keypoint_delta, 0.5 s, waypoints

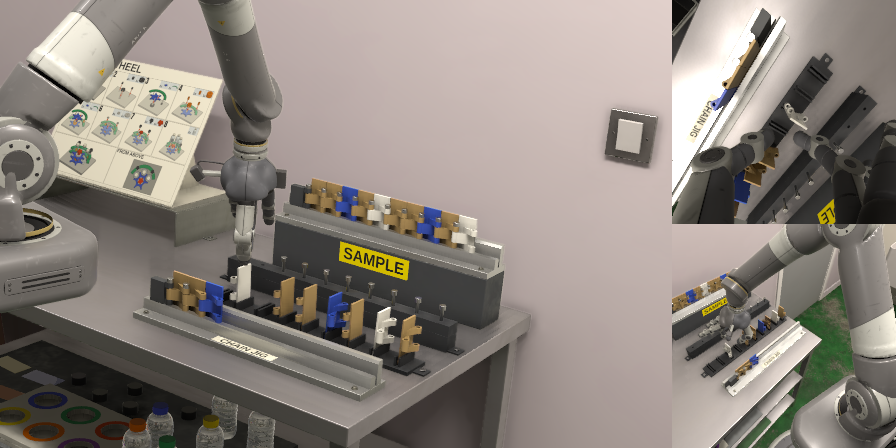R -113 638 1913, 0 99 12, 3 -12 99, 25, tips 0 -25 175, 30 125 157, 0 23 178, -30 118 163. Base. Camera 775, 2 29 96, 100 -8 0

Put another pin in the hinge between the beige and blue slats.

R560504608516500494457502485t500500500i500500500m500500500r500507494 B500500500
